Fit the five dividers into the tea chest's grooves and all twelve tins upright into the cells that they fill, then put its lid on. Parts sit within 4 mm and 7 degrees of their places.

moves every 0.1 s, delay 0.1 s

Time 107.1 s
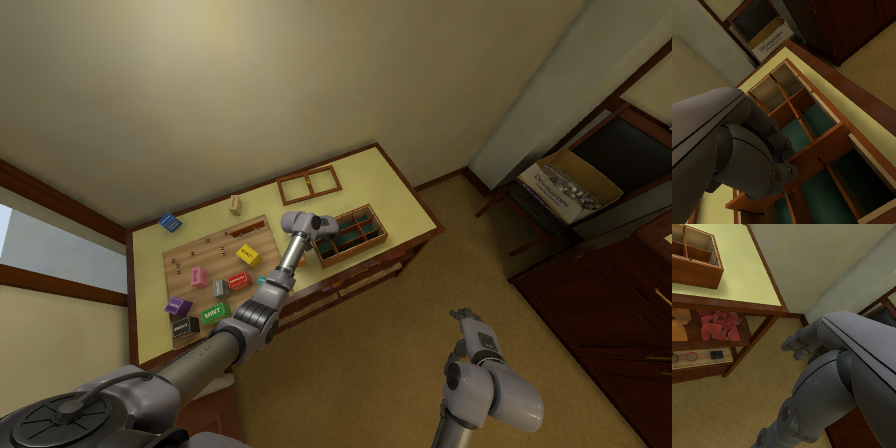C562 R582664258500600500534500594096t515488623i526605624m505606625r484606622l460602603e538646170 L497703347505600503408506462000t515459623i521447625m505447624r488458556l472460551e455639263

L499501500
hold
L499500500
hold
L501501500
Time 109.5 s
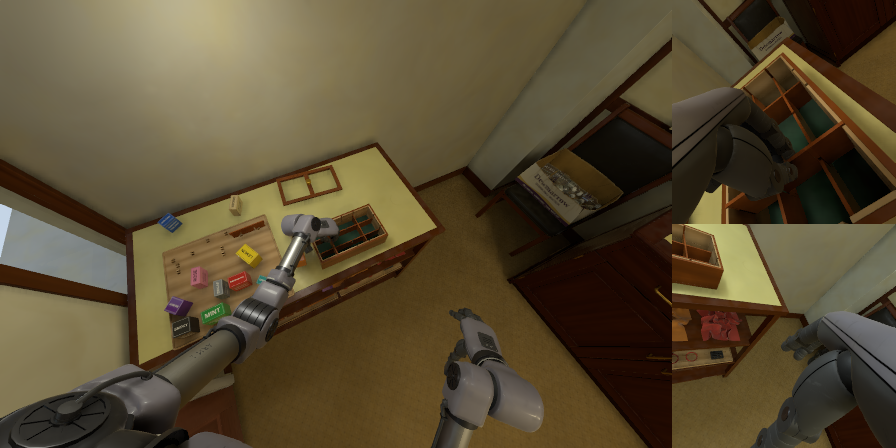C562 R582664258500600500534500594096t515488623i526605624m505606625r484606622l460602603e538646170 L497707347506600503408507462000t515459623i521447625m505447624r488458556l472460551e454638264

L500503500
L500502500
hold
hold
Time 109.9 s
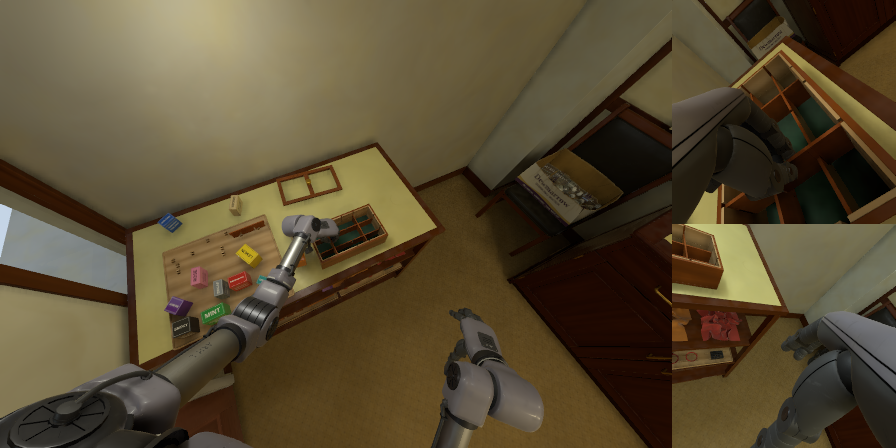C562 R582664258500600500534500594096t515488623i526605624m505606625r484606622l460602603e538646170 L497709347506600503408507462000t515459623i521447625m505447624r488458556l472460551e455638265

hold
L500504500
L500508500
L500509500
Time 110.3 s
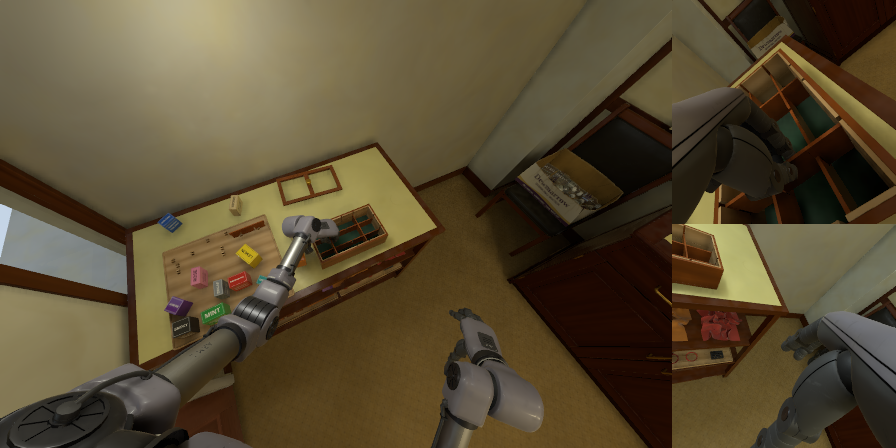C562 R582664258500600500534500594096t515488623i526605624m505606625r484606622l460602603e538646170 L497710347506600503408507462000t515459623i521447625m505447624r488458556l472460551e455638265

L500509500
L500508500t505465480i498520490
L500506500t504473487i499515493m500514493
Lt501490497i500505498m500505498
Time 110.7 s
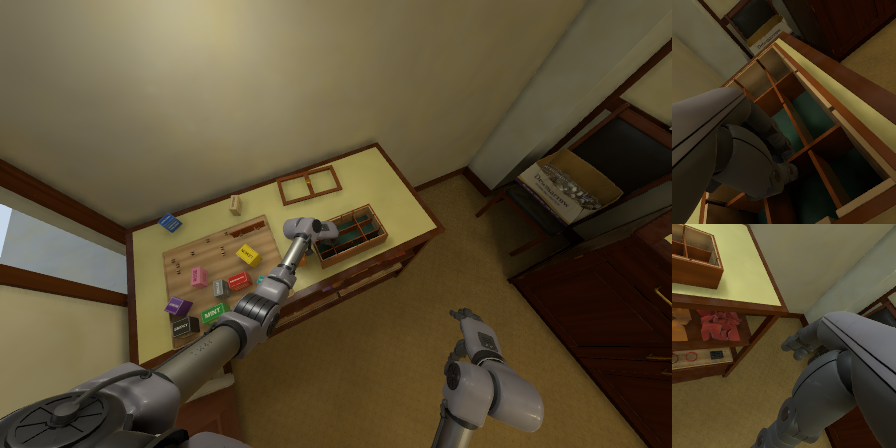C562 R582664258500600500534500594096t515488623i526605624m505606625r484606622l460602603e538646170 L497714348506600503408507462000t515460623i521447625m505447625r488458556l472460551e455637267

Lt500501500i500499500m500499500
hold
Lt500500499m500499499
Lt500500499i500499500
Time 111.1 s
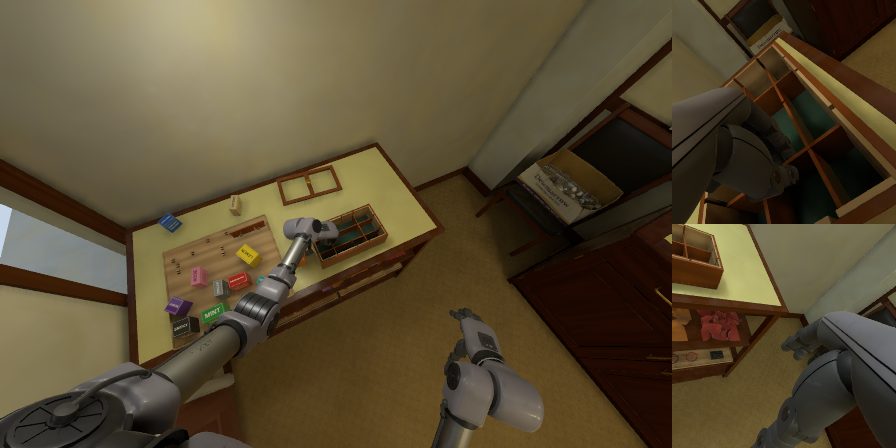C562 R582664258500600500534500594096t515488623i526605624m505606625r484606622l460602603e538646170 L497714348506600503408507462002t515462623i521445625m505445625r488458556l472460551e455637267

Lt500502500i500498500m500498500
L500498500t500502500m500498500
L499489500
L497478499500501500500t500502500i500497500m500497500r500501503l500501503
L488468496500504500500t500503501i500497500m500496501r500501505l501502505
